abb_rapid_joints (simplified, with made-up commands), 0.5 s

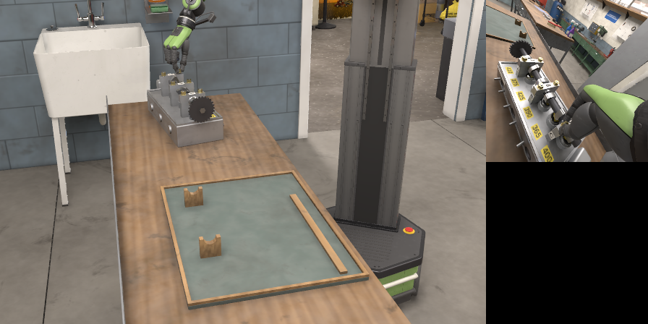R joints -55 97 77 2 111, 386 -616 1019, 1 0 -100, 95 -31 1, 1, tips 16 36 125, 16 59 126, 7 45 70, -11 41 61. Torso joints 889. Base. Camera 2096 210 1562, -85 -30 -43, -33 94 -1
MoveAbsJ [-55.2,96.5,77.2,2.2,111.0], v10, fine, tool0;
g_MoveTo 1.1;
Set_thumb [15.8,36.1,125.3];
Set_index [15.7,59.5,125.8];
Set_middle [6.8,45.0,69.5];
Set_ring [-10.7,41.3,61.4];
Set_torso [888.7];
Set_base [0.0,0.0,0.0];

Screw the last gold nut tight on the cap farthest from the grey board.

g_MoveTo 6.5;
Set_thumb [9.4,33.2,124.5];
Set_index [22.4,62.3,125.0];
Set_middle [6.8,44.9,68.6];
Set_ring [-10.7,41.8,61.1];
Set_base [-0.1,0.0,0.0];
